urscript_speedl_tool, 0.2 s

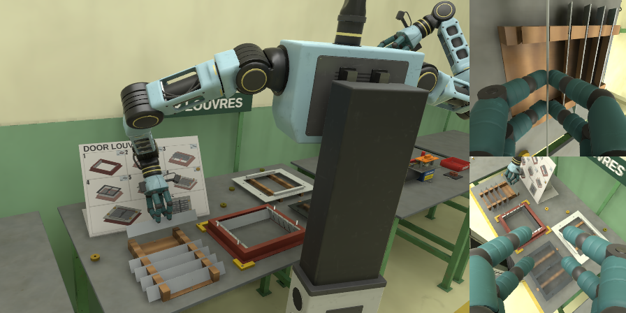R 503 68 1258, -76 65 1, 1 1 100, 30, tips 19 -23 131, 19 23 131, -19 23 131, -19 -23 131. L -175 594 989, 33 82 -47, 46 -58 -67, 0, tips 19 6 130, 19 -6 130, -19 -6 130, -19 6 130. Base. Camera 685, 3 35 94, 100 -9 0

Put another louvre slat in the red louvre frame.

speedl(in_tool([0.000, 0.000, 0.000, 0.00, 0.00, 0.00]), a=5) # right
rq_move(186) # right
set_thumb([0.000, 0.000, 0.000]) # right
set_index([0.000, 0.000, 0.000]) # right
set_middle([0.000, 0.000, 0.000]) # right
set_ring([0.000, 0.000, 0.000]) # right
speedl(in_tool([0.034, -0.001, -0.002, 0.00, 0.00, 0.00]), a=5) # left
rq_move(255) # left
set_thumb([0.000, 0.000, 0.000]) # left
set_index([0.000, 0.000, 0.000]) # left
set_middle([0.000, 0.000, 0.000]) # left
set_ring([0.000, 0.000, 0.000]) # left
set_base([0.000, 0.000, 0.00])
